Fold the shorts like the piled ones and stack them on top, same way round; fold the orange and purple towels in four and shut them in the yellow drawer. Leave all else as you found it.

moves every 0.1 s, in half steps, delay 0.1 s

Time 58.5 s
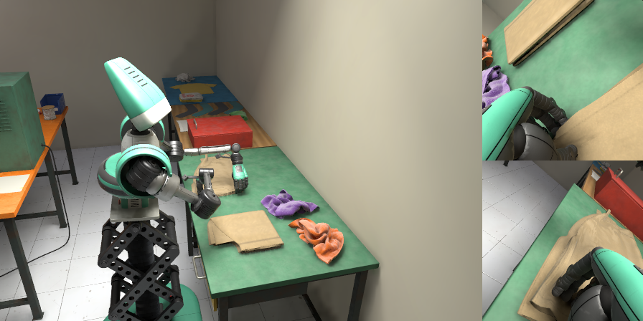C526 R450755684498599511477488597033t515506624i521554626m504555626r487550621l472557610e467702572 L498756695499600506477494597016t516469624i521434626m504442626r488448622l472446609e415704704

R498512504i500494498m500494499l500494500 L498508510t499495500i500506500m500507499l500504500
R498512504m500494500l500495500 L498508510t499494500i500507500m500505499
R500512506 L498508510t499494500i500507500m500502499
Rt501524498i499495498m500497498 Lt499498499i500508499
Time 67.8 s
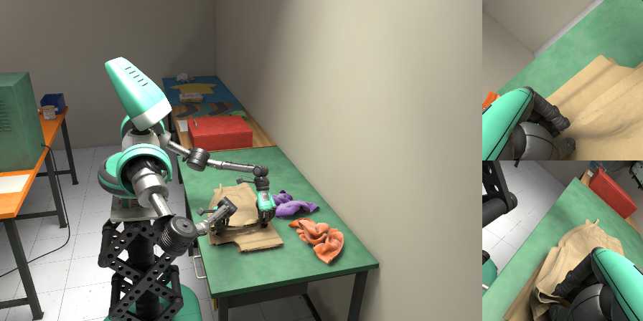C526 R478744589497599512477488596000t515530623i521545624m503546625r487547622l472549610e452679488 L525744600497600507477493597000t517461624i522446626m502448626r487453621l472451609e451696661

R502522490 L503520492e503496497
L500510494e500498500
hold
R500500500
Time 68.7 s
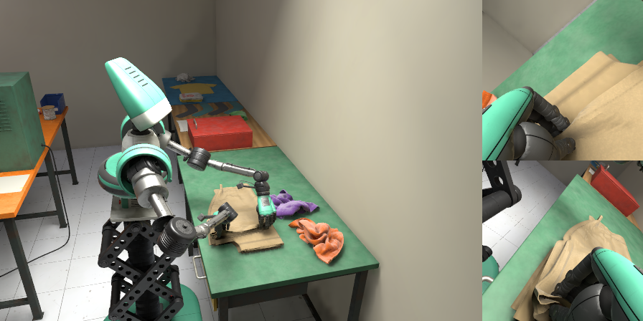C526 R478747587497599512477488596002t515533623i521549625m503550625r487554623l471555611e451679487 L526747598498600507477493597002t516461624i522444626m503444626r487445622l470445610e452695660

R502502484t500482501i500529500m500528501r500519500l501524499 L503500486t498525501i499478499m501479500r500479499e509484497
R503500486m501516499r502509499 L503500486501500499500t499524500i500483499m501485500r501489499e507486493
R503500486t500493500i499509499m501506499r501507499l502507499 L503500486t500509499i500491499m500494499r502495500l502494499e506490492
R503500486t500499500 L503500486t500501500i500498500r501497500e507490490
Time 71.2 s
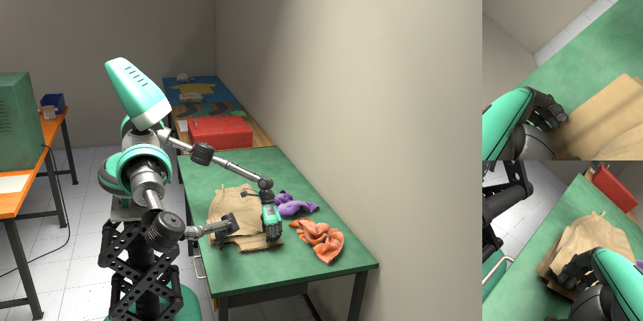C526 R481748570497599512477488596046t515516624i521578625m504577625r487578622l473580609e444669481 L530747582498600507477492597047t515485624i521423626m504423626r487422622l473420609e458681645

R500496500 L500496500
R501478504 L500478503
R501458510 L500458508e510480534
R502442517 L499444517t500499500e514468547
R501438524 L499440525t500501500e513464551
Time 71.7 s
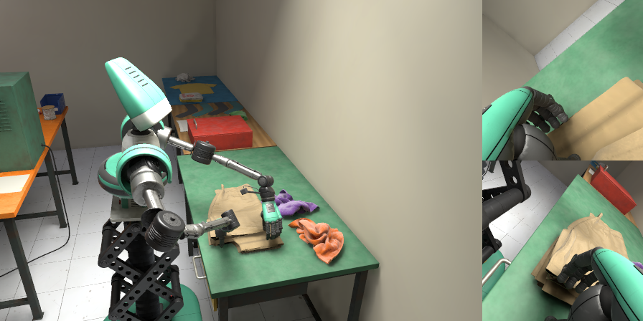C526 R481742571497599512477488596046t515516624i521578625m504577625r487578622l473580609e444667481 L530741583499600507477492597044t515482624i521423626m504423626r487422622l473420609e460677651

R500444530 L498446530t500502500e508470550
R502456534 L498454532e501480545
R502462540501500501500 L497462538e497492544
R501464545 L497464544
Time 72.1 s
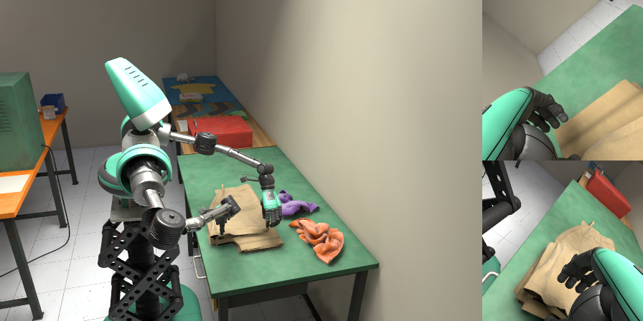C526 R481731578497599512477488597046t515516624i521578625m504577625r487578622l473580609e447668482 L530730589499600507477493597045t515483624i521423626m504423626r487422622l473420609e461673661

R500466550 L496466551
R500466555 L495466554
R498468559 L495468559
R498470565e546524537 L494470563
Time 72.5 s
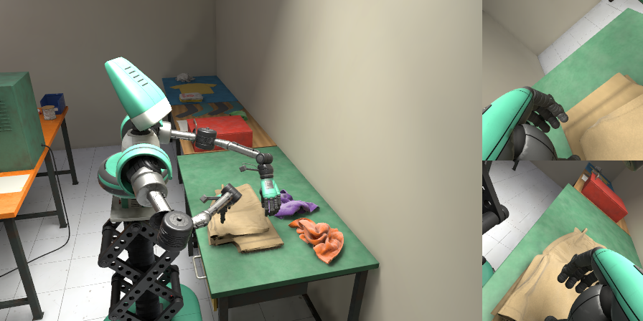C526 R481723589497599512477488596046t515516624i521578625m505577625r487578622l473580609e454674488 L529723600499600507477493597045t515483624i521423626m504423626r487422622l473420609e459671673

R498474571 L492474568
R498476574 L492476573
R497478579 L492478579e478488556
R497480585 L490480583e476488556
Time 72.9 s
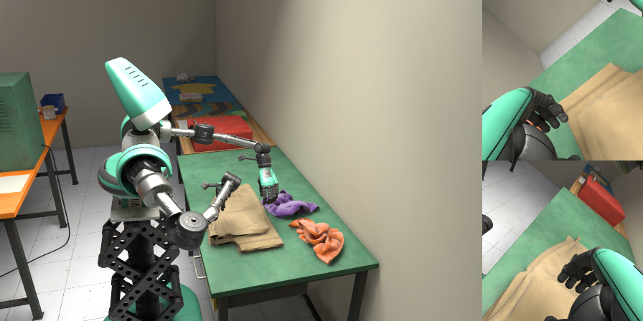C526 R481718604497599512477488596046t515516624i521578625m505577625r487578622l473580609e465680499 L527718616499600507477493597045t515483624i521423626m504423626r487422622l473420609e455669685

R496484589 L490482589e473492556
R494486593 L489486593e470496553
R495488600 L490488597e466496551
R495492600 L490492597e469494546
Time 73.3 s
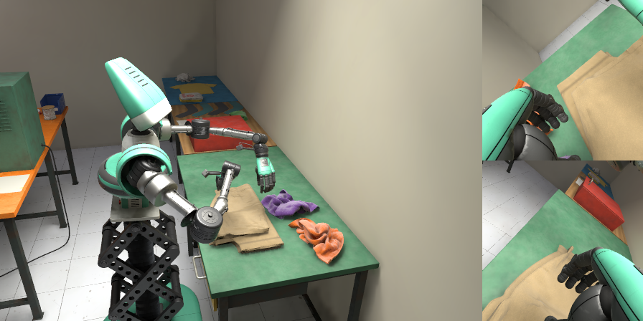C526 R480714624496599512477488597046t515516624i521578625m505577625r487578622l473580609e476684517 L525714635499600507477493597045t515483624i521423626m504423626r487422622l473420609e449668697

R495496582 L489498582
R497498558 L493496556
R499498528501500499500 L496498528
hold
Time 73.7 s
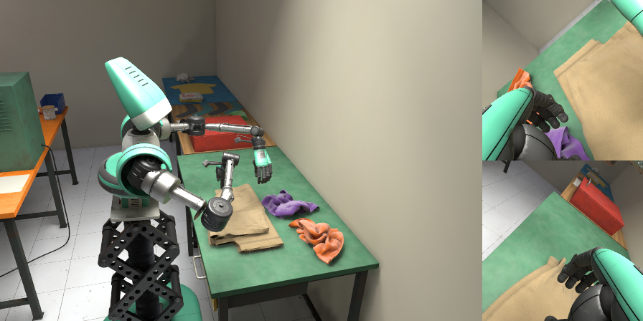C526 R479714640497599512477488597046t515516624i521578625m505577625r487578622l473580609e481686530 L523713651499600507477493597045t515483624i521423626m504423626r487422622l473420609e444668702

hold
hold
R505502514499500499500 L501504513497500500500
R509506533497500500500 L502508526
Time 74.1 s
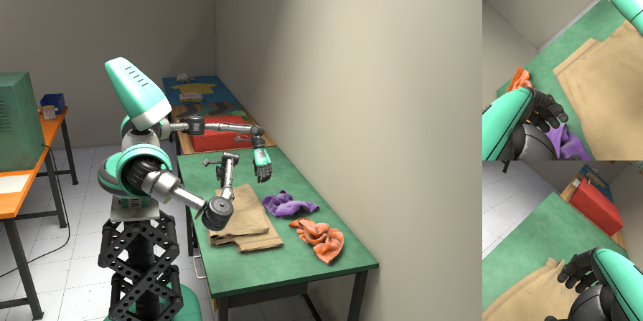C526 R479714640497599512477488596046t515516624i521578625m505577625r487578622l473580609e481686531 L523713651499600507477493597045t515483624i521423626m504423626r487422622l473420609e444668703

R511508547496500498500 L503512538496500498500
R515510554496500498500 L503514544496500498500
R515514554496500498500 L503516547494500500500
R514518553496500498500 L501518545494500500500
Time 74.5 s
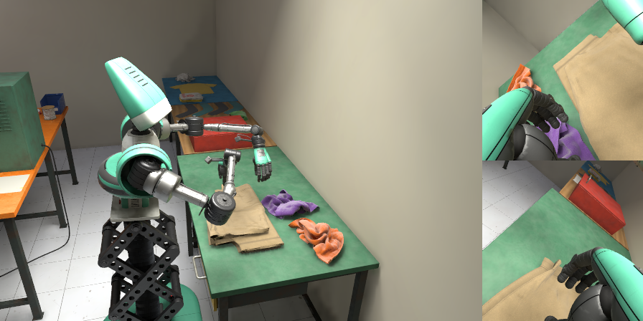C526 R482716651497600509477491597046t515516624i521578625m505577625r487578622l473580609e483686543 L524716659499600504477496597045t515483624i521423626m504423626r487422622l473420609e442670704

R514518550494500497500 L500518544496500498500
R513518549 L500516544496500498500
R511520547496500498500 L499518542496500498500
R510522546496500498500 L499518542496500498500
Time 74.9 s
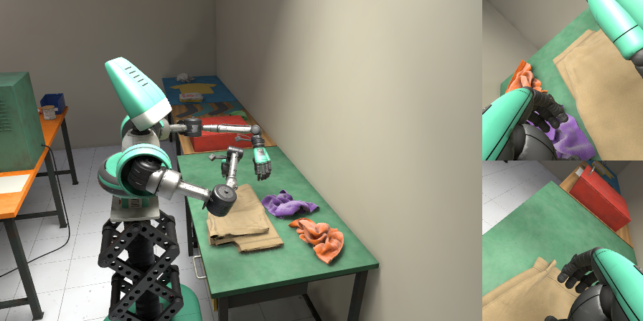C526 R485720661498600505476495597046t515516624i521578625m505577625r487578622l473580609e483685555 L524720669500600500477500597045t515483624i521423626m504423626r487422622l473420609e440672706

R509524544496500498500 L499516542494500500500
R509526541496500498500 L497518541494500500500
R509526538494502497500 L496520539496500498500e494502505
R506528536 L496518539496500498500
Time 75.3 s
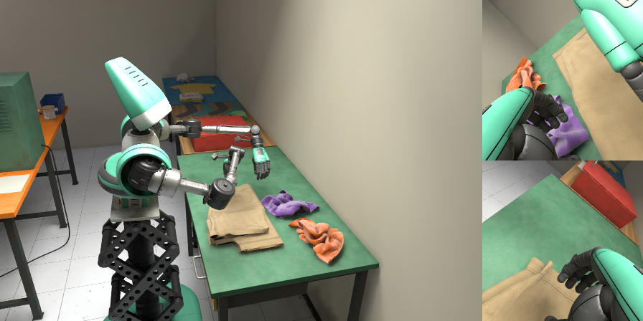C526 R487726671499600501476499597046t515516624i521578625m505577625r487578622l473580609e480685566 L524724677501600496477504597045t515483624i521423626m504423626r487422622l473420609e438674707

R505528534497500497500e489492541 L495518538496500498500
R503530533496500498500e490484542 L493520537496500498500
R502530531496500498500e492480541 L492520538496500498500
R499532528496500498500e490482539 L490520536494500500500
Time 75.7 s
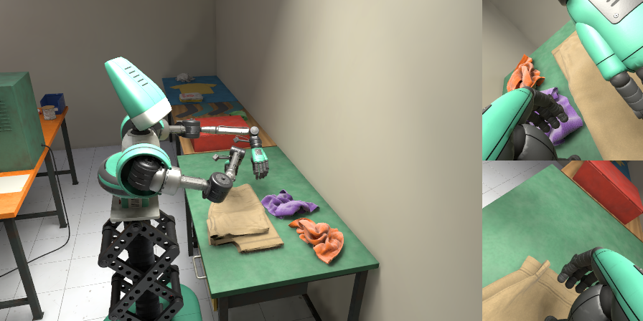C526 R488732678500600497477503597046t515516624i521578625m505577625r487578622l473580609e478682576 L523729686502600493477508597045t515483624i521423626m504423626r487422622l473420609e438675707

R501530527496500498500e487484539 L492518535494500500500
R499532525496500498500e482492539 L490518534496500498500
R498538521497500497500 L489522535
R497542520 L486522538
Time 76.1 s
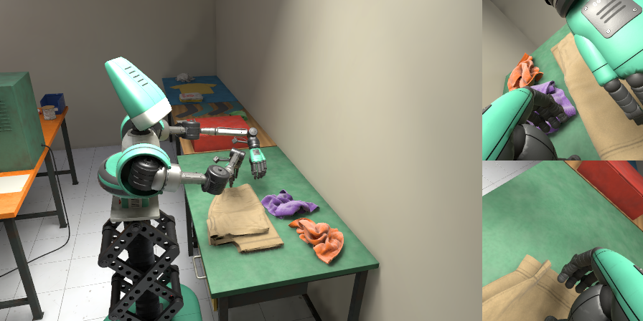C526 R488739683501600494476506597046t515516624i521578625m505577625r487578622l473580609e474680584 L521733693503599489477512597045t515483624i521423626m504423626r487422622l473420609e437676707

R495548518 L485524536500500500500
R494552517 L486522535
R494542514 L488520528
R493528510 L488516519
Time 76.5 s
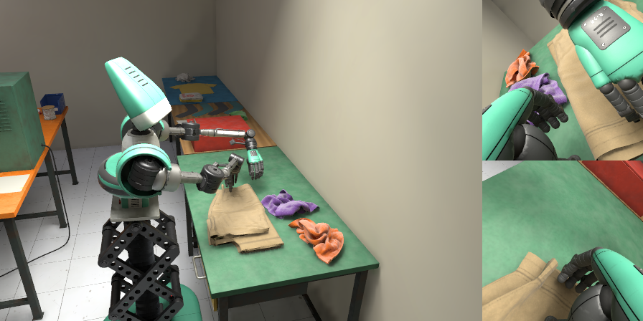C526 R487750687501600493477507597046t515516624i521578625m505577625r487578622l473580609e468684591 L518738701503599488477512597045t515483624i521423626m504423626r487422622l473420609e437678706

R480514502 L486512511
R462506492 L480508502
R447502484 L475506494
R438500481e524506461 L471506492
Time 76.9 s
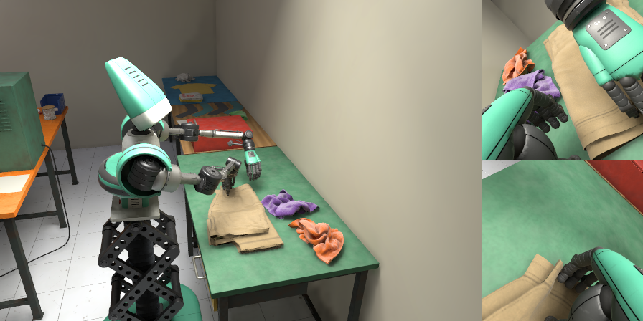C526 R480753686502600494477507597046t515516624i521578625m504577625r487578622l473580609e470687586 L514741703503599489477512597045t515483624i521423626m504423626r487422622l473420609e433679709

R445500486499500501500 L475506494
R461498493 L480506497
R481496506i501500501 L489510500
R501490518 L494514503
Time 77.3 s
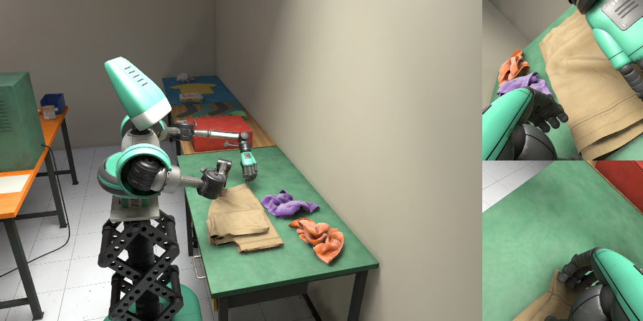C526 R472753685502600493477507597046t515516624i521577625m505577625r487578622l473580609e471687584 L510742702503599489477511597045t515483624i521423626m504423626r487422622l473420609e428680713

R519482529 L497516503
R529476536 L497518503
R529476533 L497516503
R525482526 L499512501
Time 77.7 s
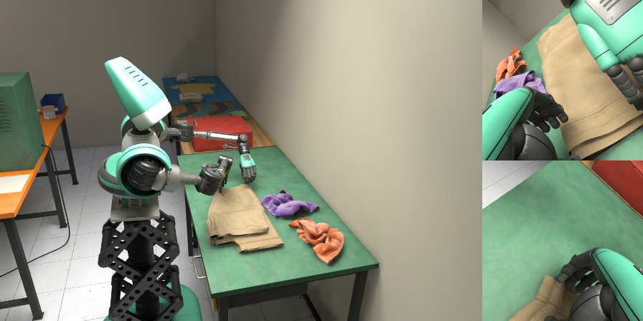C526 R476749691501600493477507597046t515516624i522577626m505577625r487578622l473580609e467683592 L509746702503599489477512597045t515483624i521423626m504423626r487422622l473420609e428682712

R515490513501500499500
hold
hold
hold
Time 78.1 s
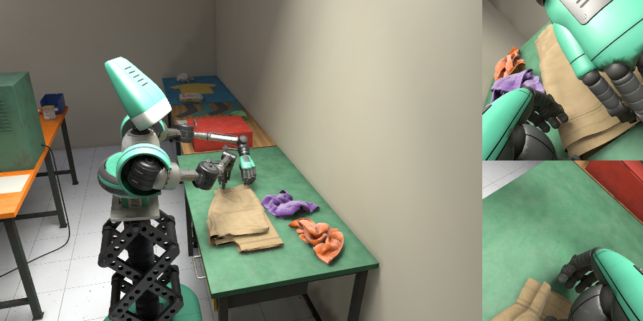C526 R478747694501600493477507597046t515516624i522577626m505577625r487578622l473580609e465682594 L509747703503599489477512597045t515483624i521423626m504423626r487422622l473420609e428682711

R500504500t500497500i499502499m499503500r500503500l500502500 L499504499t500503501i500498500m500497500r500498500l500498500
R500510500i499503499l500503500 L499510499t500505501i500495500m500495500r500495500l500495500
R500516500m500503500 L500516497t500505500
R501518499i500501500e496498507 L502518496
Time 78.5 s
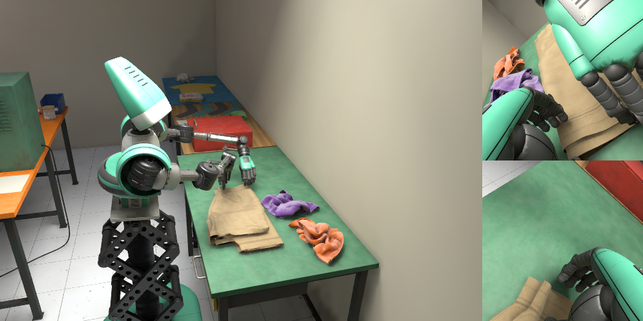C526 R479749694502600494477507597051t515514624i521580625m504580625r487580622l473582609e464683595 L509749702503599489477512597052t515487625i521420626m504420626r487419622l473417609e428683711

R501514499e498496504 L500520494
R500506500 L500518494
R500502500 L499512496
hold
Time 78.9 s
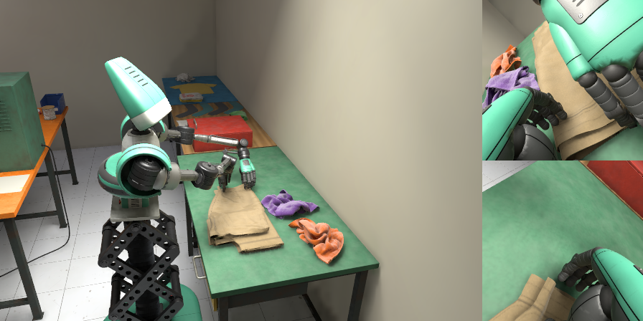C526 R479751694502600493477507597052t515513624i521580625m504580625r487581622l473583609e464683596 L509753701503599489477512597056t515489624i521418626m504418626r487417622l473415609e429684710

hold
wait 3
R500500500t500503500i500498500m500497500r500497500l500498500 L500502500t500496500i500503500m500503500r500503500l500502500
R499502499t500505500i500495500m500495500r500495500l500496500 Lt500494500i500505500m500506500r500505500l500505500
R500502497t500505500r500495500l500496500 L500502497t500494500i500505500r500505500
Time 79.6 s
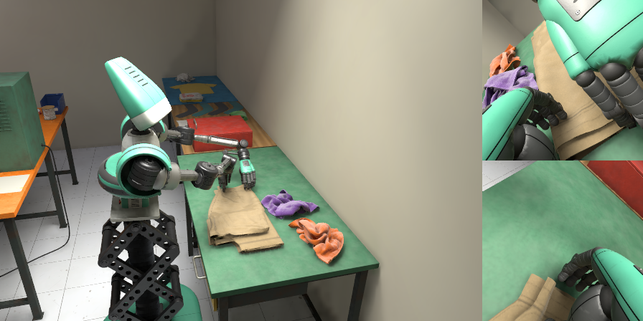C526 R479752694502600493477507597050t515515624i521579625m504579625r487579622l473582609e464683596 L509753701503599489477512597053t515487624i521419626m504419626r487419622l473416609e429685709

R502502496t500504500i500495500m500495500r500495500l500496500 Lt500495500i500505500m500506500r500505500l500504500
R502500496t500504500i500496500m500495500r500495500l500496500 L502500496t500496500i500505500m500506500r500505500l500504500
R500500494i500496500m500495500r500495500l500496500 L500500494t500496500i500505500m500506500r500505500l500505500
R502500493t500503500i500496500m500495500r500495500l500496500 L502500493t500496500i500506500m500506499r500505500l500504500
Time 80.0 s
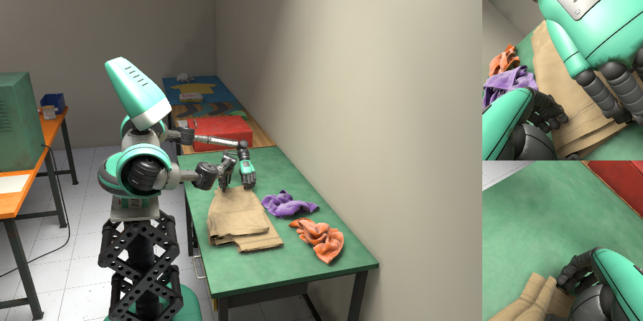C526 R479752693501600494477507597037t515520624i521572625m504572625r487572622l472576609e465683594 L509753700503599489477512597039t515481624i521427626m504428626r487426622l473423609e429685709

Rt500504500i500496500m500495500r500495500l500496500 Lt500496500i500506500m500506499r500505500l500504500
R502498496i500496500m500495500r500495500l500496500 L502498496t500496500i500506500m500506500r500505500l500505500
R500498494t500504500i500496500m500495500r500495500l500495500 L500498494t500496500i500506500m500505500r500505500
R500500494t500504500i500496500m500495500r500495500l500495500 L500500494t500495500i500506500m500505500r500505500l500505500
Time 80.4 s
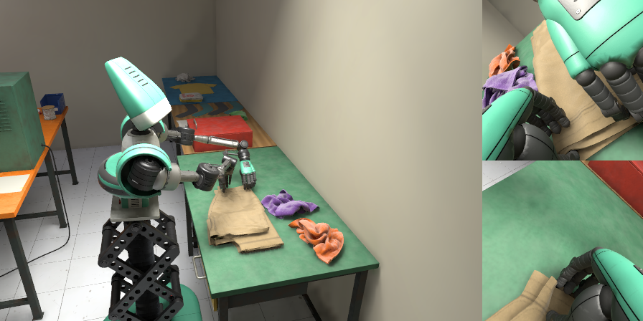C526 R479752692502600494477507597028t515524624i521568625m504566625r487566622l472571609e466683593 L509753699503599489477512597028t515477625i521434626m504434626r487432622l472429609e429685709

R500500494t500504500i500496500m500495500r500495500l500495500 L500500494t500495500i500506500m500506500r500505500l500505500
R502500493t500504500i500496500m500495500r500495500l500495500 L503500494t500495500i500506500m500505500r500505500l500505500
Rt500504500i500496500m500495500r500495500l500495500 L503498494t500495500i500506500m500506500r500506500l500505500
R502498496t500504500i500495500m500495500r500495500l500494500 L500498494t500495500i500506500m500506500r500506500l500505500
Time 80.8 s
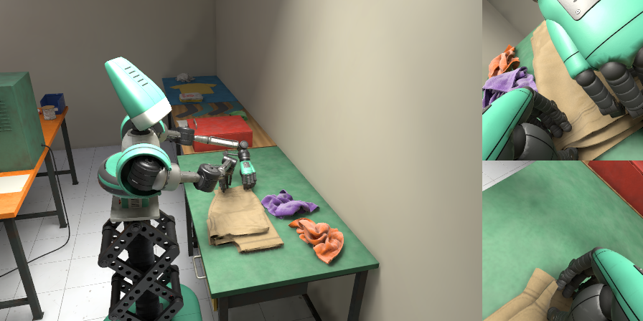C526 R479752691502600494477507597019t516528624i521564625m504560625r487560622l472565609e467684592 L509754698503599489477512597017t515472625i521440626m504440626r487438622l472434609e429685709

R500498494t499504500i500495500m500495500r500495500l500494500 L500500494t499495500i500506500m500506500r500506500l500505500
R502500493t499504500i500495500m500495500r500495500l500494500 L500500494t499495500i500507500m500506500r500506500l500505500e503494503
R502500493t500504500i500495500m500495500r500495500l500494500 L502498493t500494499i500507499m500506499r500506500l500505500
Rt500505500i500495500m500495500r500495500l500494500 L502498496t500494499i500507498m500506499r500506500l500506500
